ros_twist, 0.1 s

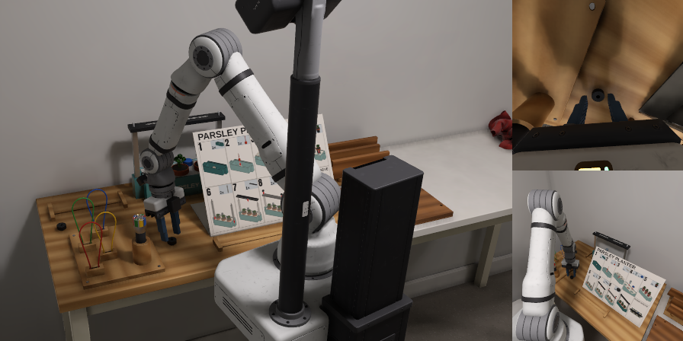R 438 181 36, -16 -6 -99, 34 -94 0, 37. Base. Camera -875 784 984, 74 -50 -46, -55 -84 3

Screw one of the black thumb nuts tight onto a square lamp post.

twist: {linear: {x: 0.002, y: -0.010, z: -0.052}, angular: {x: 0.00, y: 0.00, z: 0.00}}
gripper: {position: 0.037}
cmd_vel: {linear: {x: 0.000, y: 0.000}, angular: {z: 0.00}}
